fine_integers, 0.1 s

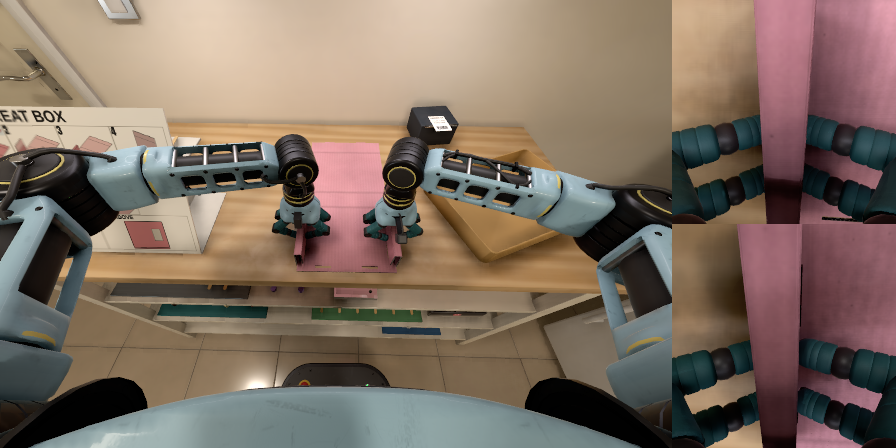R 434 -130 3, 0 -6 -100, 2 100 -6, 11, tips 19 -14 106, 19 13 106, -19 14 106, -19 -14 105. L 440 80 4, 1 6 -100, -2 -100 -6, 10, tips 19 14 106, 19 -12 106, -19 -12 106, -19 13 106. Base. Head 0 54. Camera 126 -1 484, 58 0 -81, 0 -100 0
43400,-13042,262,366,31372,-956,1117,1862,-1415,10628,1857,1323,10594,-1857,1355,10611,-1857,-1375,10494,44025,8026,390,-30825,278,-101,970,1861,1350,10615,1857,-1240,10595,-1857,-1241,10584,-1857,1346,10647,0,0,0,9,9498

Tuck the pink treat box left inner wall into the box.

43391,-12889,110,378,31387,-851,12,1861,-1097,10450,1857,791,10333,-1857,829,10381,-1857,-850,10353,44021,8020,171,-30873,314,-93,0,1861,458,9839,1857,62,9851,-1857,-97,9873,-1857,-147,9312,-9,-10,-1,18,9497
